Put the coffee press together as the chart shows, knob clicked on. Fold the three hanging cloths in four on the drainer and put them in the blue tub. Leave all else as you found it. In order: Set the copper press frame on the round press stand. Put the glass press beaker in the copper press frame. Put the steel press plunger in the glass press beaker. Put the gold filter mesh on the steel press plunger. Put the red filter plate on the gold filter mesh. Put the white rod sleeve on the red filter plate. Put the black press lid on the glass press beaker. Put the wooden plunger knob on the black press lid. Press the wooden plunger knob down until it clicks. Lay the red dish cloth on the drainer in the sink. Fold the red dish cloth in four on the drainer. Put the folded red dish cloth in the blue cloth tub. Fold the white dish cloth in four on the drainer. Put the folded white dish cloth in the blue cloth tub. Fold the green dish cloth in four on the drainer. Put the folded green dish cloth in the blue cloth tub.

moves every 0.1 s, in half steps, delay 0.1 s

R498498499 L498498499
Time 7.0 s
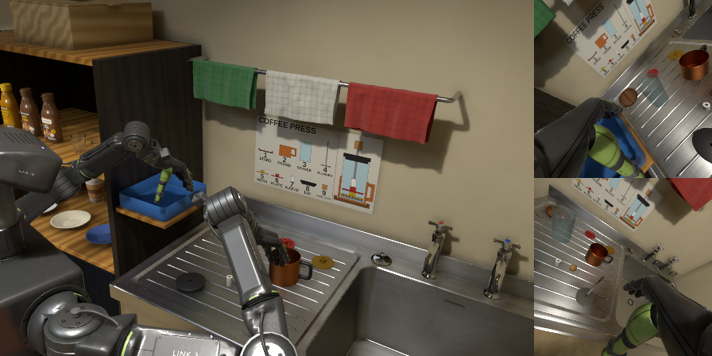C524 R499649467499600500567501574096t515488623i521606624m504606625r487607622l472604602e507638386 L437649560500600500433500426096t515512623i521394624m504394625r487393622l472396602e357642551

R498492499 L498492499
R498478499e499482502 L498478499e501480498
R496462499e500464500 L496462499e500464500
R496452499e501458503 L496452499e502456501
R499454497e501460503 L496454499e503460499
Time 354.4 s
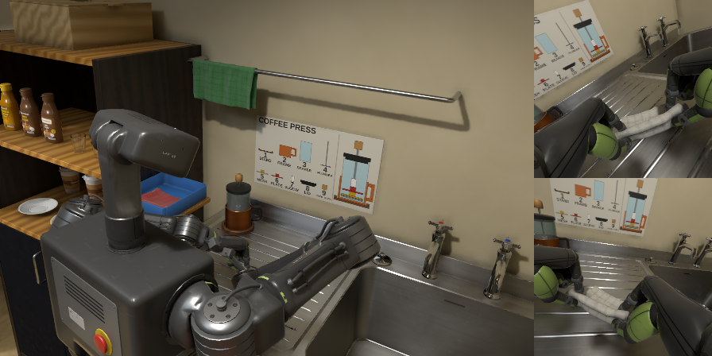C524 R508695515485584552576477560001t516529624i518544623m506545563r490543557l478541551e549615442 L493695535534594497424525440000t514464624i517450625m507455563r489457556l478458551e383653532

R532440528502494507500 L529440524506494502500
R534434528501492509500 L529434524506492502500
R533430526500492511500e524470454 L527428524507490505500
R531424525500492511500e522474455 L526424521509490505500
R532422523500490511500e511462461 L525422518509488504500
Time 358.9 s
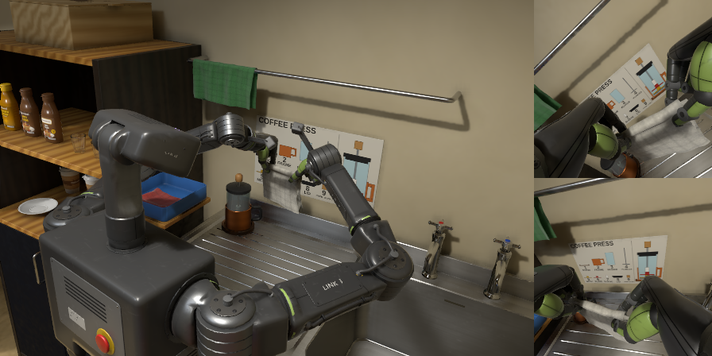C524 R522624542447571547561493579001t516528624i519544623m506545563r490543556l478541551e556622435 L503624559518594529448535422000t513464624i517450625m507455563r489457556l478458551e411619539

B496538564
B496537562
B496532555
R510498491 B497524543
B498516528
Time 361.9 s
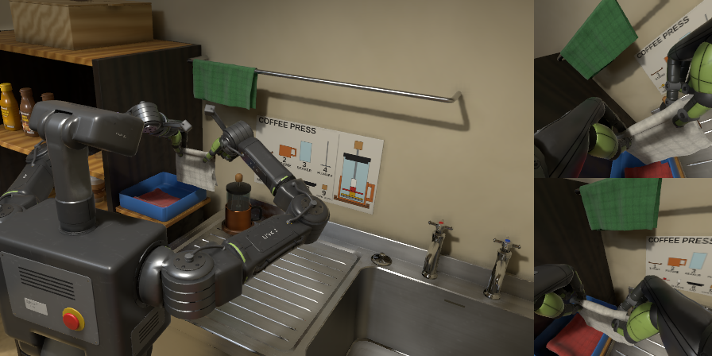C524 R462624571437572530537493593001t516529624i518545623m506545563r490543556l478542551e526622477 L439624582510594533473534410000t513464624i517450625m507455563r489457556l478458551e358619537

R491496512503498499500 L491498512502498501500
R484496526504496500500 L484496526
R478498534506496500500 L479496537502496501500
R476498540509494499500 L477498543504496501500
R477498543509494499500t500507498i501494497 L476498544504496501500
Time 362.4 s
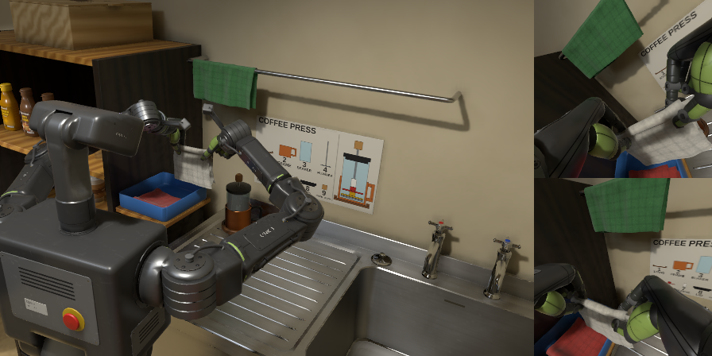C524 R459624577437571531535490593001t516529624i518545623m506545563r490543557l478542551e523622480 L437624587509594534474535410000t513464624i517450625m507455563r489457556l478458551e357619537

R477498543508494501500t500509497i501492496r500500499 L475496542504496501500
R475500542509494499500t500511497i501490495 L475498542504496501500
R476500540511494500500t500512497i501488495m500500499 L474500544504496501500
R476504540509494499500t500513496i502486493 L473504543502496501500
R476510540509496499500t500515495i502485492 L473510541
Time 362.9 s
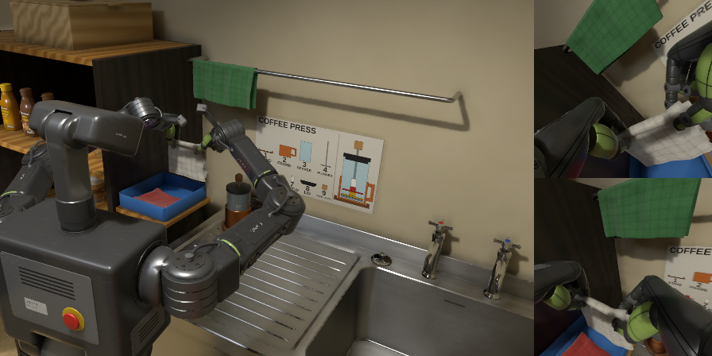C524 R451625591435568532528482594001t516529624i518545623m506545563r490543556l478542551e510624489 L429624601506593537477537410000t513464624i517450625m507455563r489457556l478458551e355620537

R477516538510496497500i503486493 L474516539502498501500
R481522533510496497500 L476522534502498501500
R488534521 L484534519503498499500e489514500
R495546507502498501500 L493544506505498498500
R500548496 L497548497
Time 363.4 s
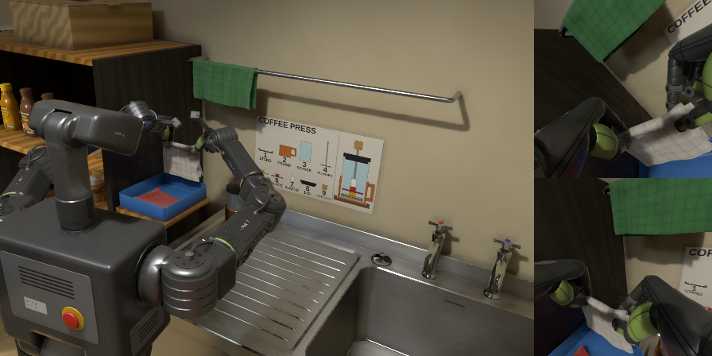C524 R445632600435568534524476594000t516530624i518545623m506545563r490543556l478542551e503627493 L423631611505592538479538410000t513464624i517450625m507455563r489457556l478458551e352624536

R501552487e505540498 L498554489504500500500
R493542478503502499500 L491544479506502500500e471532491
R486540469503504499500 L484540470504504500500e463524490
R482532463504504500500t500513496i502487494 L481530467505504498500e460518487
R481540460503504499500t501515496i503485493 L480538462504504500500
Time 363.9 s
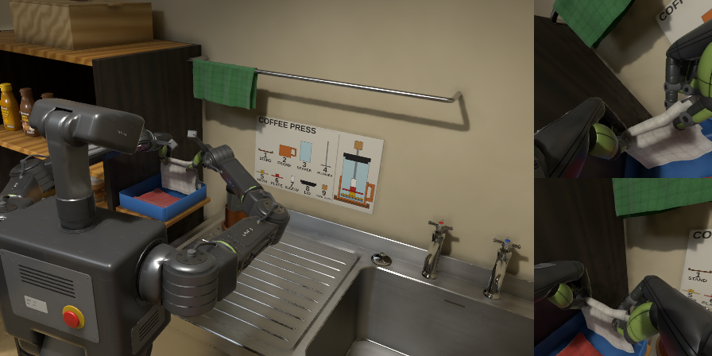C524 R443645596435567536525474593000t516530624i518545624m506545563r490543556l478542551e507637490 L420645606507590542478543412000t513464624i517450625m507455563r489457556l478458551e343633534

R481524460 L478526462505502498500
R480534458501502498500t500514496i502488494 L478532462503504499500
R480528458503504499500t501516495i503486493 L479526460503506499500
R478522457503506499500 L477522459504506500500
R478520457501506498500t500513496i502488494 L477520459504504500500
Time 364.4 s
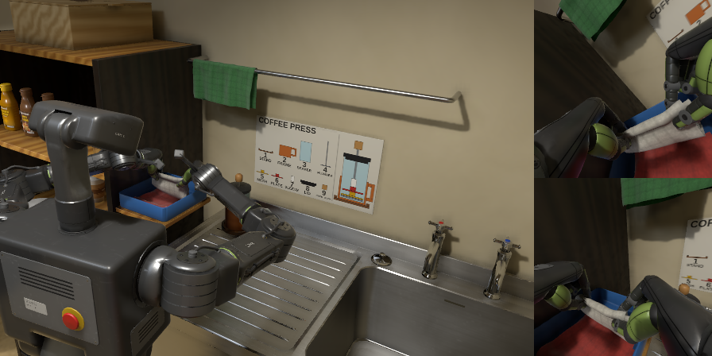C524 R437653587437567540528472592001t516529624i518545623m506545563r490543556l478542551e510644487 L415653598509589545475546415000t513464624i517450625m507455563r489457556l478458551e334637529

R481518460499506497500t500511497i502490495 L480518464503504499500
R486514469498506495500t500513496i502488494 L485514473498504499500
R491508479498506495500t500511497i502489495 L490508481495504502500
R495506485496506494500t500513496i502487494 L494504487495504502500
R497504490496506494500t501514496i503486493 L498502493495502502500
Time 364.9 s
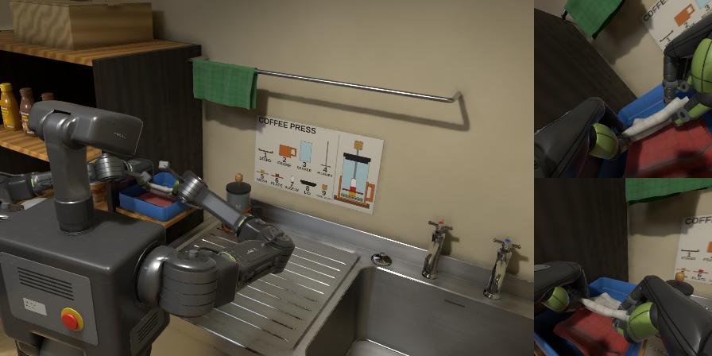C524 R432658578443570543534472590000t516530624i518545624m506545562r490543556l478542551e509650486 L410658589511589545471546416000t513464624i517450625m507455563r489457556l478458551e325639524

R498498493t501515496i503485493
Rt500510497i502490495
Rt500506499i501494498 L501496496
hold
Ri501495498m500500501 L501496496498500499500
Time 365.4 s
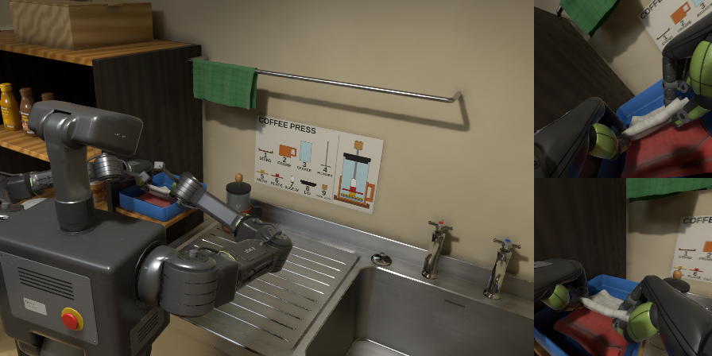C524 R432659577445572544535472590001t516529624i518545624m506545563r490543556l478542551e508649487 L410659589511590543471544415000t513464624i517450625m507455563r489457556l478458551e325639524

R498498493498500499500t500503499i500501500m500499503r500499502l501499501 L500498494t503488496i501508496m500501503r500501502l500501501
R495500490t499498500i498514502m500498507r500499504l501497503 L499500491t502502499i499493500m500501506r500501504l501503503
R494500487498500499500t499495500i497522502m500499507r500497507l500499505 L498502489499500502500t502511500i498483500m500502508r501503507l501501505
R496500488i498520501m500500506r500498507l500499504 L499500487497500501500t502513500i498482500m500500505r500502507l501501504
R498498489498500499500m500500505 L499498487497500501500r500501505
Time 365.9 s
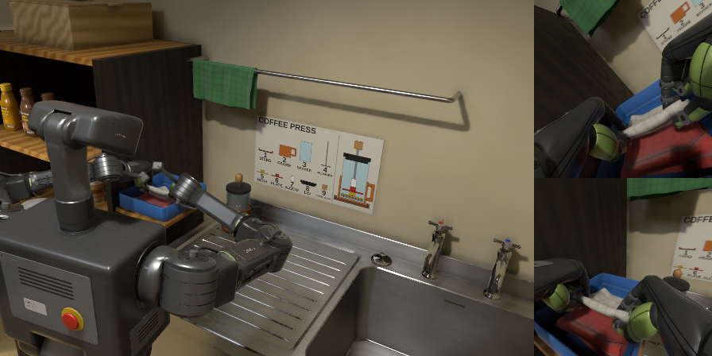C524 R431659576446573542535473590011t515527624i515562626m506543570r490540562l478540555e508649487 L409659587510590542471543415007t515470624i516438625m507457570r490460562l479460555e324639524

R498498489m500500502l500500502 L498496489497500501500t500504500i500495500m500500502l500500502e498492499
R497496490m500500502r500500501l500500502 L497496490497500501500m500500502r500500502l500500502e498492499
R497494490 L497494492i500501500m499500502e496494499
R497490490l500500501 L498490493m499500502l500500501
R498480493 L499480491m500500502l500500501
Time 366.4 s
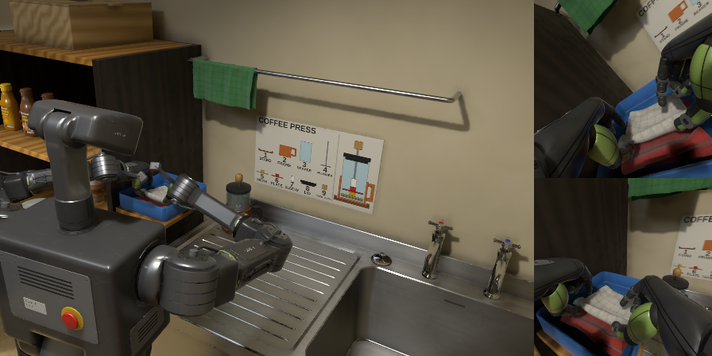C524 R430659574446573542535474590017t515524624i515569625m507543574r490540566l478540558e508649487 L408659585510591540470541414018t515476624i515430625m506457573r490460566l478460558e323637523

R500472494 L501472492
R505466493l501499501 L505466493
R510462491 L512460492l501501501
R517454489 L517454489
R525448490 L523448490
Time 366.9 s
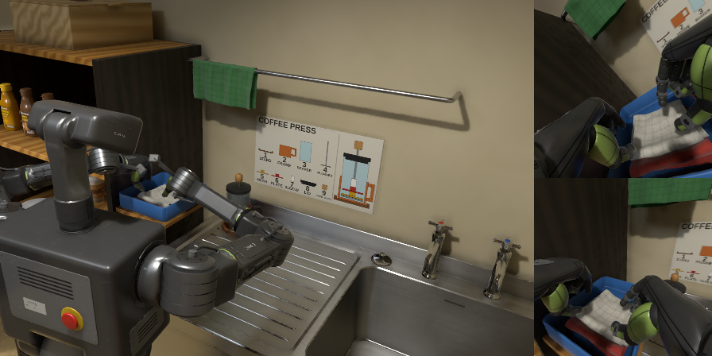C524 R431651572446573542535474590017t515524624i515569625m507543574r490540566l479539560e510643487 L409651584510591540470541414018t515476624i515431625m507457574r490460566l479461560e326634525

R530446490 L530444490
R534444490 L534444490
R533448492 L533448492e537472521
R521468495 L522468493
R506488496 L508488497
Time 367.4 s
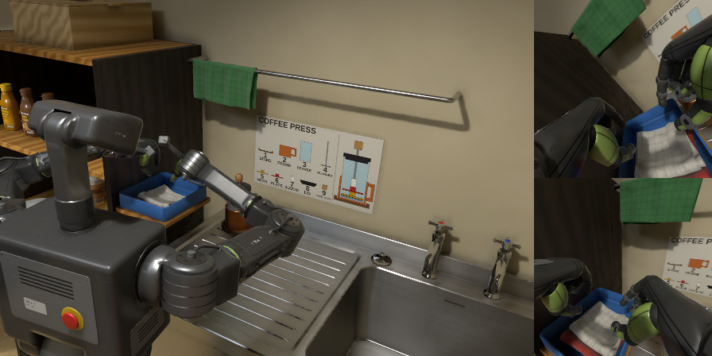C524 R439637571446573542535474590017t515524624i515569625m507543574r490540566l479539560e515636486 L417637582510591540470541414018t515476624i515431625m507457574r490460566l479461560e334628530

L499498497
hold
hold
hold
L504496495
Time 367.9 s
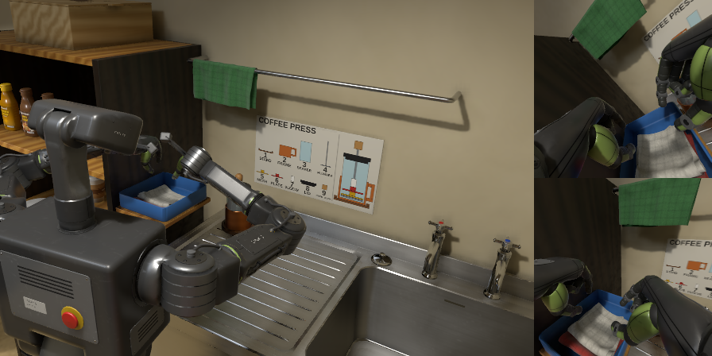C524 R439637571446573542535474590017t515524624i515569625m507543574r490540566l479539560e515636486 L417637582510591540470541414018t515476624i515431625m507457574r490460566l479461560e334628530

hold
hold
hold
R505494498500506504500 L503494499499498497500
R509490499500510506500 L504490500497494492500
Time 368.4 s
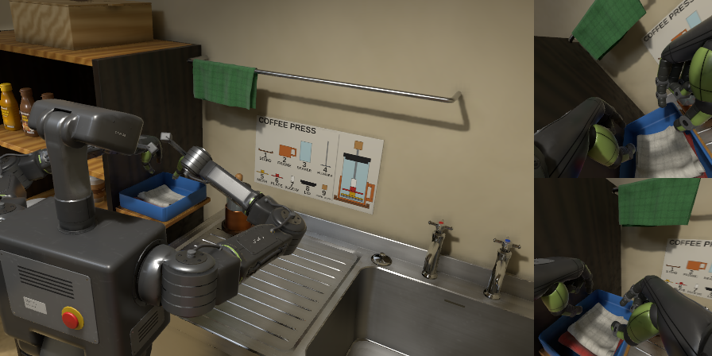C524 R439637571446572543537474589017t515524624i515569625m507543574r490540566l479539560e515636486 L418636582511591539471541413018t515476624i515431625m507457574r490460566l479461560e334628530

R509490499499512508500e495512502 L504488500494490487500
R511488498501514509500 L506488500493488484500
R513486499500516511500 L506488500494486483500
R513484501499516513500 L506486502495486481500
R513486501499518513500 L506486502493486480500
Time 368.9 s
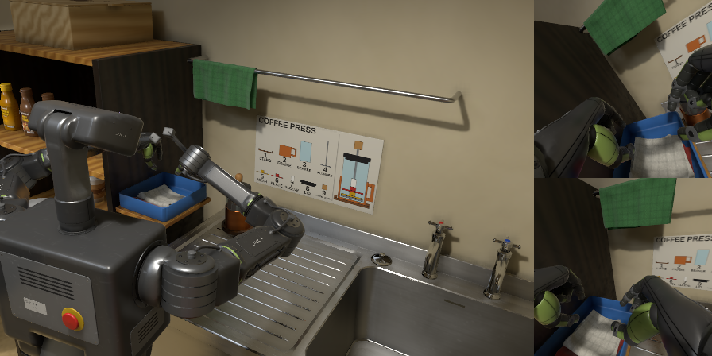C524 R442634572446567550551479584017t515524624i515569625m507543574r490540566l479539560e514638486 L419634583520591536488539409018t515476624i515431625m507457574r490460566l479461560e337629531

R513486499499518513500 L507486503493484480500
R515484499499518513500 L507486503493484480500
R515484499499520513500 L507486503493484480500
R515484499499520513500 L506486500493484480500
R513484501499520513500 L506484500493484480500
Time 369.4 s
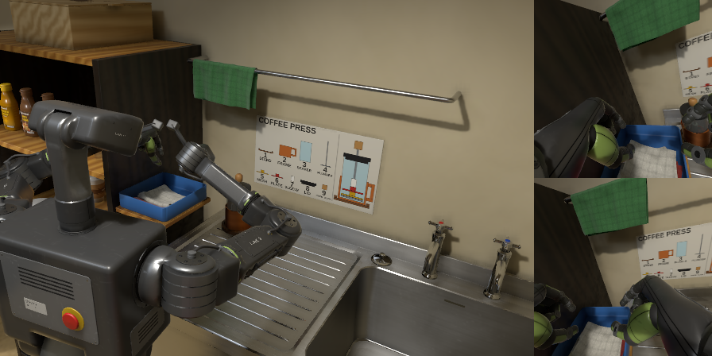C524 R446630573448561559567487573017t515524624i515569625m507543574r490540566l479539560e512638488 L421630584533588533509532406018t515476624i515431625m507457574r490460566l479461560e340629533

R514484501499520513500 L506486502493484480500e511494504
R515486499499518513500e496488505 L506486502493484480500e512498502
R515486499499518513500e501474503 L507484503493486480500e515500506
R515484499499518513500e501468503 L508486501493486480500
R515484499499518513500e499466504 L506486500493484480500
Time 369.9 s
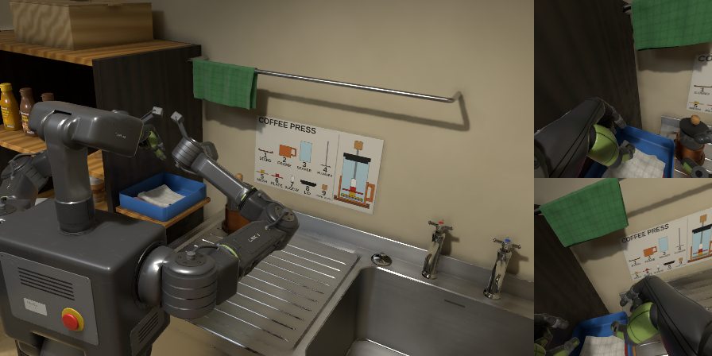C524 R450626574452556568580497560017t515524624i515569625m507543574r490540566l479539560e511633489 L423627586545583532528521406018t515476624i515431625m507457574r490460566l479461560e343629534

R513484501499520513500e502464501 L506486502493484480500
R513486501499520513500e497466503 L507486503493484480500
R513482501500518511500e495464502 L508484501493484480500
R514486501499518513500e498464499 L508488501493484480500
R515484499499518513500e496466500 L506488500493486480500
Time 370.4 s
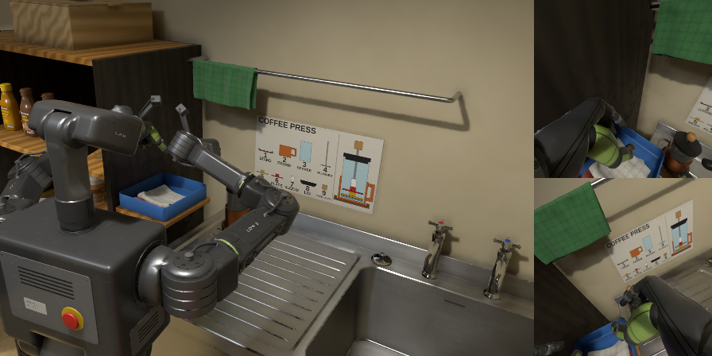C524 R454622576459551576590507544017t515524624i515569625m507543574r490540566l479539560e511623489 L425624587555576534545507411018t515476624i515431625m507457574r490460566l479461560e347630535

R513482499499518513500e490466503 L506484500493486480500
R513484501499518513500e491464501 L506486500492484482500
R513486501499518513500e489468502 L508488501492484482500
R513484499499520513500e489476502 L508486501493484480500
R513484499499520513500e486476503 L508488501493484480500
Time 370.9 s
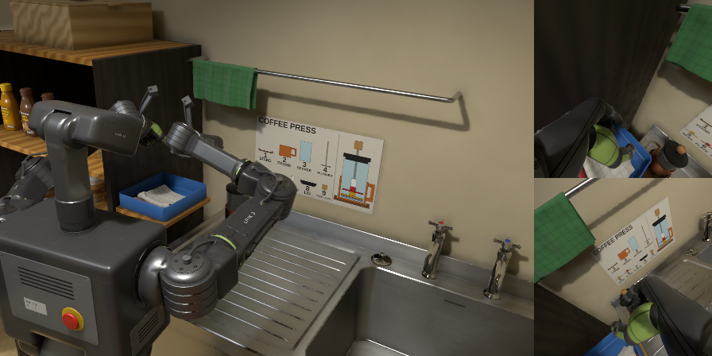C524 R457618577467547582594519527017t515524624i515569625m507543574r490540566l479539560e508614489 L427620589564567538558491419018t515476624i515431625m507457574r490460566l479461560e351630536

R514484501499518513500e487474501 L508486501493484480500
R514484501499518513500e486480503 L506486502493484480500
R516484504499518513500 L507486503493486480500
R517480507499518513500 L510482506493486480500
R522480511500518511500e481480504 L515480512495486481500
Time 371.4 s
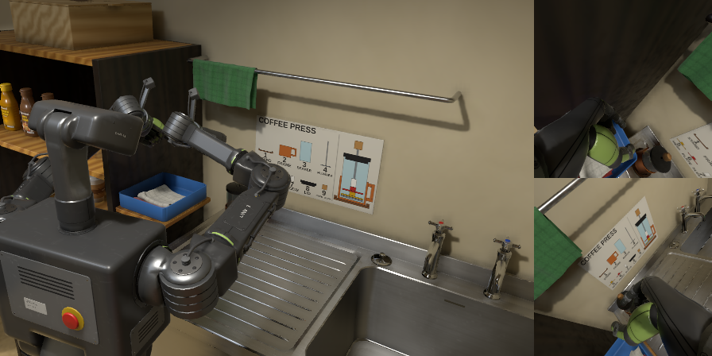C524 R462614579477544587595530510017t515524624i515569625m507543574r490540566l479539560e504609490 L429616591570557543565473429018t515476624i515431625m507457574r490460566l479461560e356630537

R526476516507510505500e496474494 L516474519502490479500
R532474521513502499500e507484492 L517472524509496478500
R538470528516498493500 L521470530513500477500
R541468533516496491500 L522468537515502478500
R542468536518494492500 L523464541515500478500
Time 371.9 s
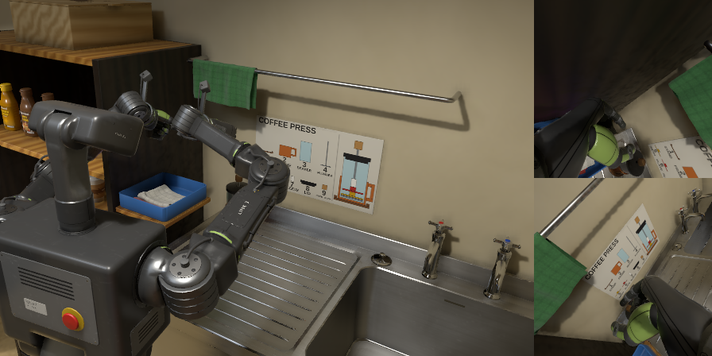C524 R471607587480534592596528510017t515524624i515569625m507543574r490540566l479539560e506605488 L434608600578538549561465429018t515476624i515431625m507457574r490460566l479461560e360631538

R544468536517494494500 L523464539515500478500
R543470534516496493500 L522466537515500478500
R538470530516496493500 L519468535512500479500
R531474525513498494500 L516472530511500483500
R528478522510498495500 L516476525510500485500
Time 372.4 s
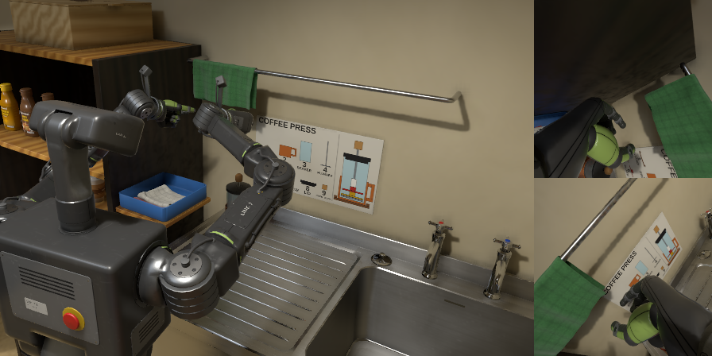C524 R481599597478523595596520518017t515524624i515569625m507543574r490540566l479539560e508606487 L440599611584517552554462425018t515476624i515431625m507457574r490460566l479461560e365632538

R521482519510498495500 L514480520509500488500
R518486514508498497500 L509484514506500490500e508494501
R509490505 L505488504e500494500
R503494497 L501494498503500499500e504502500
R500496496502500501500 L500496496e504502500
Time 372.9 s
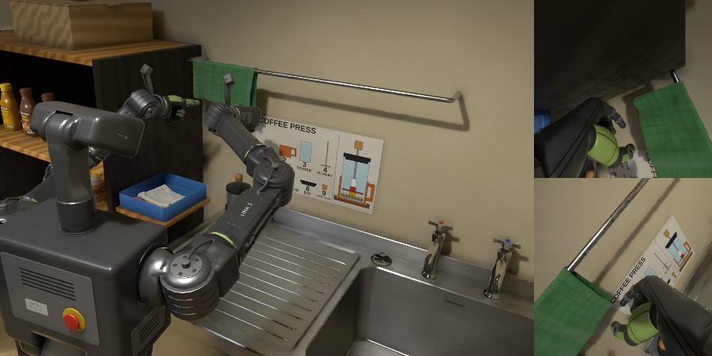C524 R485596601477518596597516520017t515524624i515569625m507543574r490540566l479539560e508606487 L442596615585508553551462423018t515476624i515431625m507457574r490460566l479461560e367632538

hold
hold
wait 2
R500498496
R498498495
hold
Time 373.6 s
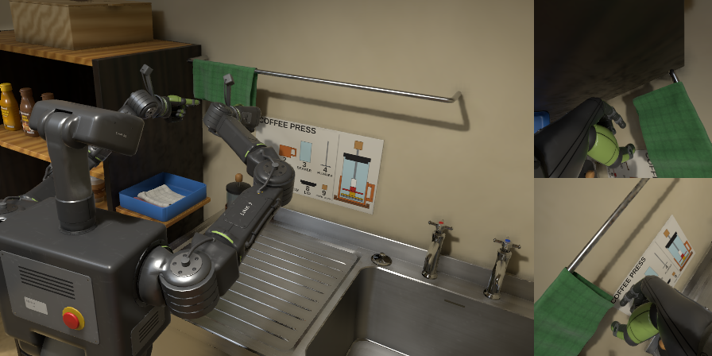C524 R485596601477518596597517520017t515524624i515569625m507543574r490540566l479539560e508606487 L442596615585508552551462423018t515476624i515431625m507457574r490460566l479461560e367632538

hold
hold
R505496504
R509496510
R511496515
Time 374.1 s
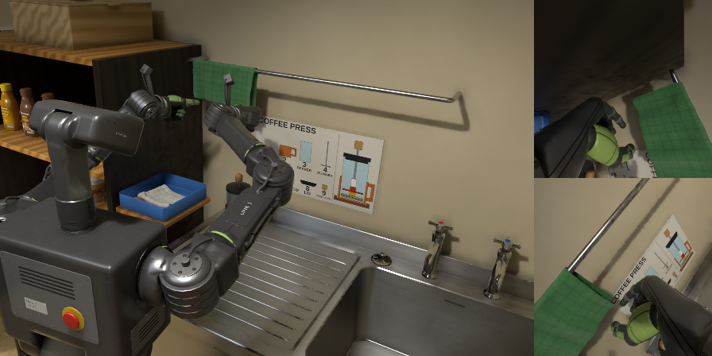C524 R485596603477518596597517520017t515524624i515569625m507543574r490540566l479539560e507606488 L442596615585508553551462423018t515476624i515431625m507457574r490460566l479461560e367632538

R511498517
R512498520
R514496520
R509496521
R505496519
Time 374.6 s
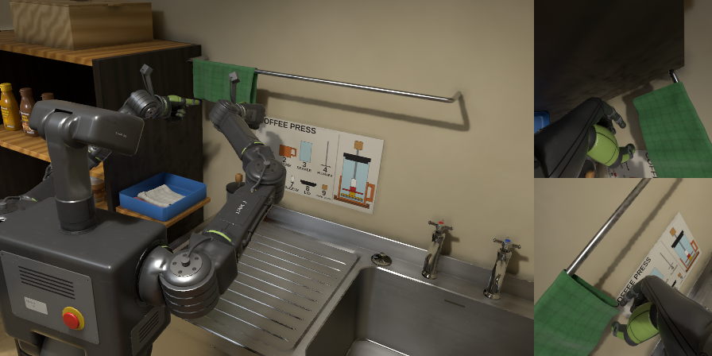C524 R488595609477518596597517520017t515524624i515569625m507543574r490540566l479539560e502606490 L442596615585508553551462423018t515476624i515431625m507457574r490460566l479461560e367632538

R494496515
R485496511
R482498508
R483498506
R485498505
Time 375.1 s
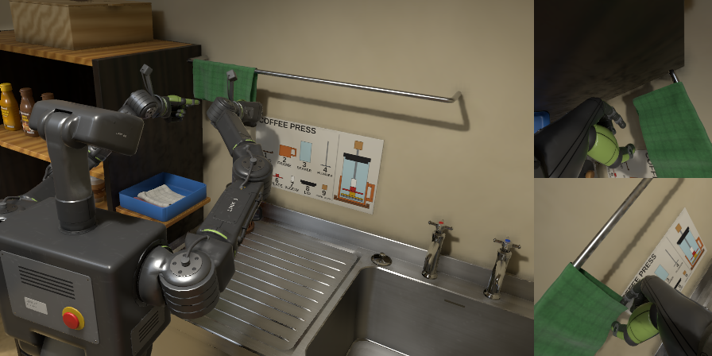C524 R485595614477518596597516520017t515524624i515569625m507543574r490540566l479539560e494606493 L442596615585508553551462423018t515476624i515431625m507457574r490460566l479461560e367632538

R489498502e474492505
hold
hold
hold
hold
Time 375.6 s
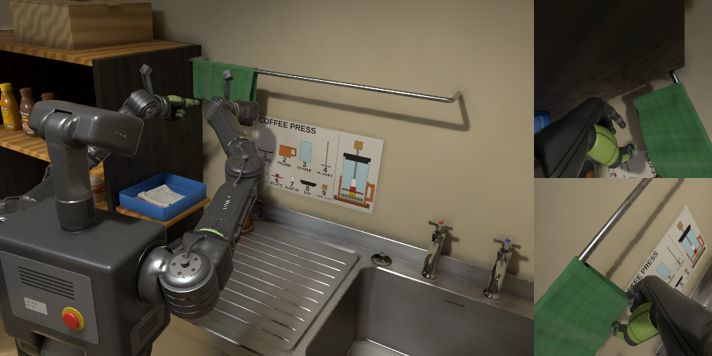C524 R483595615477518596597517520017t515524624i515569625m507543574r490540566l479539560e492604494 L442596615585508552551462423018t515476624i515431625m507457574r490460566l479461560e367632538

hold
hold
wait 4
Rt500504500i500495500
hold
Rt500504500i500495500
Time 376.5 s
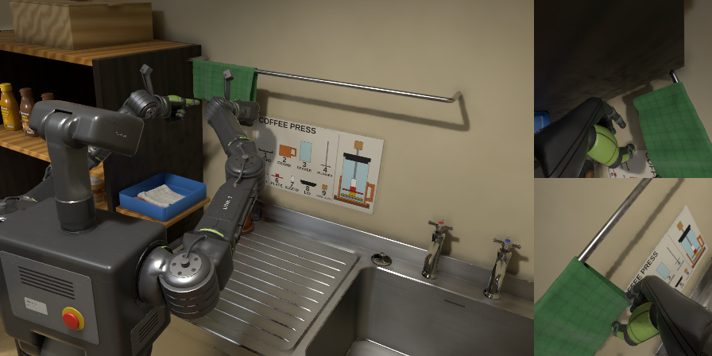C524 R483595615477518596597517520014t515526624i515567626m507543574r490540566l479539560e492605494 L442596615585508552551462423018t515476624i515431625m507457574r490460566l479461560e367632538

Rt500504500i500494500
Ri500494500
Rt500503500i501494500
Rt500504500i501494500
Ri501494500
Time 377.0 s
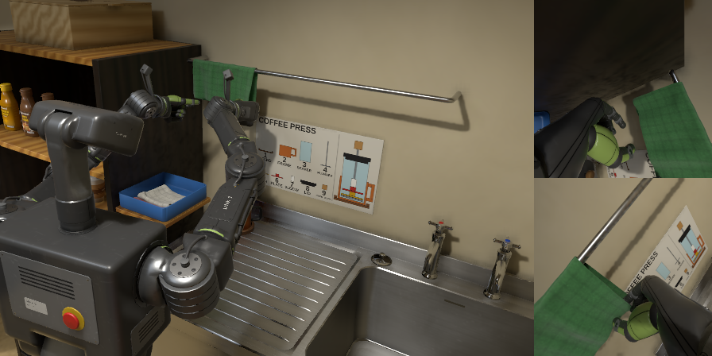C524 R483595615477518596597517520005t515531624i516559626m507543574r490540566l479539560e492605494 L442596615585508552551462423018t515476624i515431625m507457574r490460566l479461560e367632538

Rt500504500i501494499
Rt500504500i501494499
Rt499504500i500495499
Rt499504500
Rt500506500i501496499
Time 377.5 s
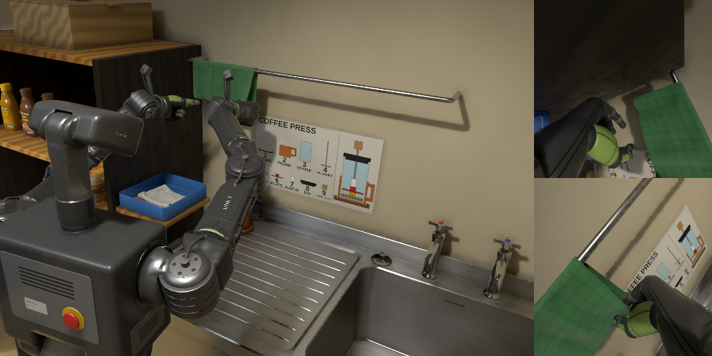C524 R483595615477518596597517520000t515536625i517551626m507543574r490540566l479539560e492605494 L442596615585508552551462423018t515476624i515431625m507457574r490460566l479461560e367632538

Rt500507500
Rt500509499
Rt500508497i500494498
Rt501513495i501488496m500500498r500501498l500500498
Rt502518493i503482493m500500497r500500497
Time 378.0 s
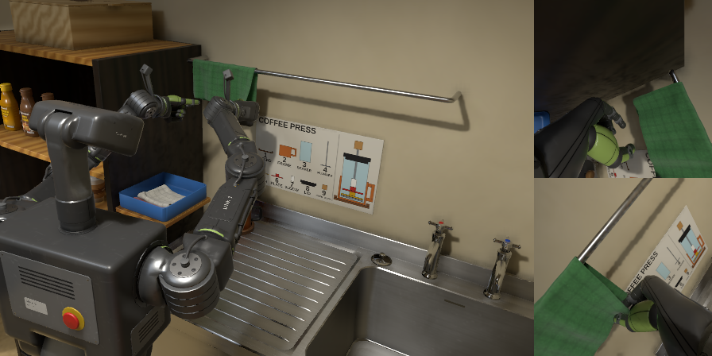C524 R483595615477518596597517520000t514538626i516553626m507543574r490540566l479539559e492605494 L442596615585508552551462423018t515476624i515431625m507457574r490460566l479461560e367632538

Rt502519493m500500497l501500497
Rm500500497r500500497
Rm500500497r500500497l501501497
Rm500500497r500500497
Rm500500497r500500497l500500498
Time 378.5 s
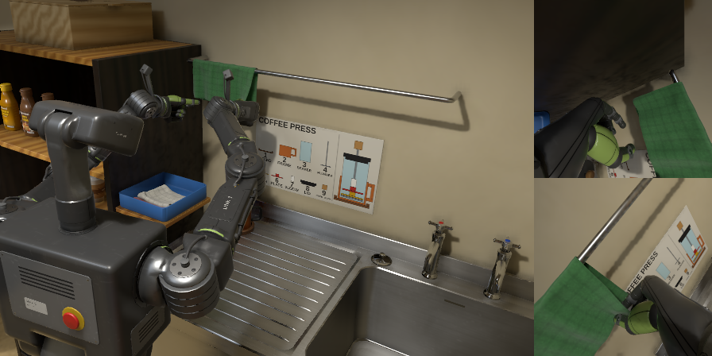C524 R483595615477518596597517520000t515537625i517551626m507544569r491540561l480540555e492605494 L442596615585508552551462423018t515476624i515431625m507457574r490460566l479461560e367632538

Rm500500497r499500497l500500498
Rm500500497l500500498
Rm500500497r500501498l500501498
hold
Rm500501498l500501499
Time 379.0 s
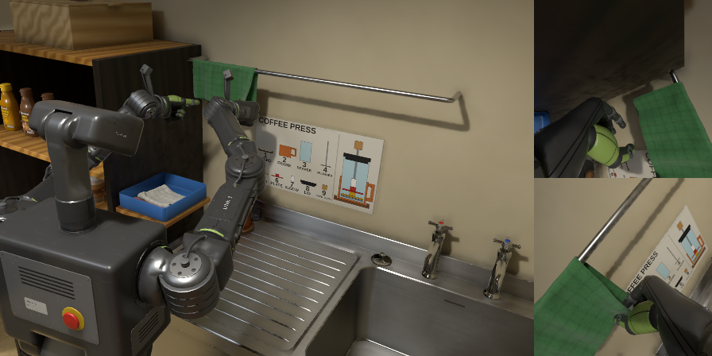C524 R483595615477518596597517520000t515537625i517551626m507544564r490540557l479540552e492605494 L442596615585508552551462423018t515476624i515431625m507457574r490460566l479461560e367632538

Rr499502499
Rm500501499l500501499
hold
Rr500501500
hold
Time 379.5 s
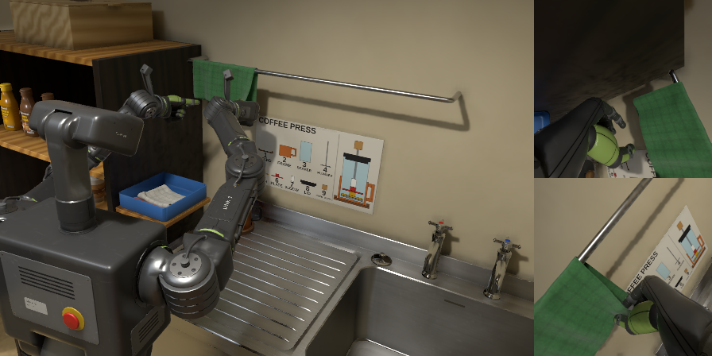C524 R483595615477518596597517520000t515537625i517551626m507545563r490542556l478542551e492605494 L442596615585508552551462423018t515476624i515431625m507457574r490460566l479461560e367632538

hold
hold
hold
hold
R504490491499500497500
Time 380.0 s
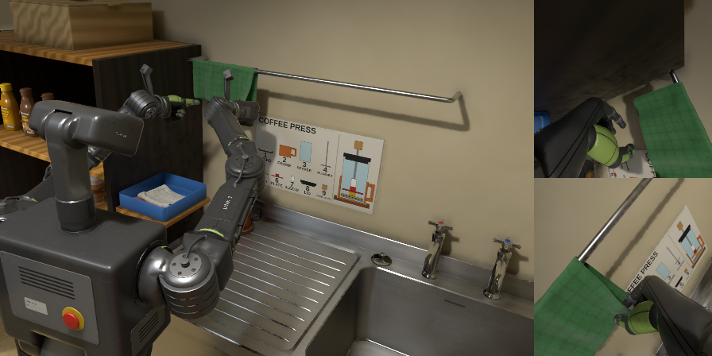C524 R483595615477518596597517520000t514537625i517551626m507545563r490543556l478542551e492605494 L442596615585508552551462423018t515476624i515431625m507457574r490460566l479461560e367632538

R503484486496500494500
R505480483497500492500
R504478480497500492500
R505474481495500492500
R507474483495500492500
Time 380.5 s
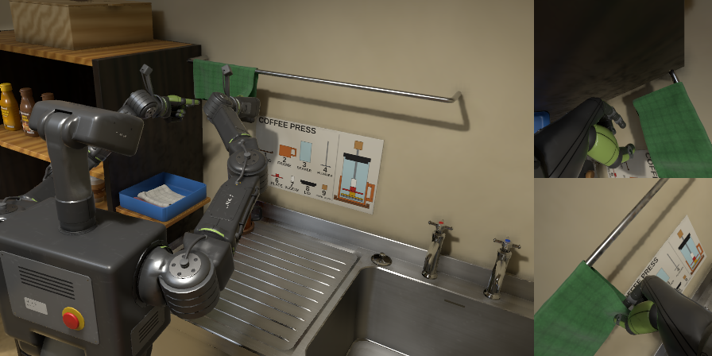C524 R484591612478522595597511520000t515537625i517551626m507545563r490543556l478542551e494601492 L442596615585508552551462423018t515476624i515431625m507457574r490460566l479461560e367632538

R507476483495500492500
R507476483495500492500
R507476483495500492500
R507476483495500492500
R508478484495500492500
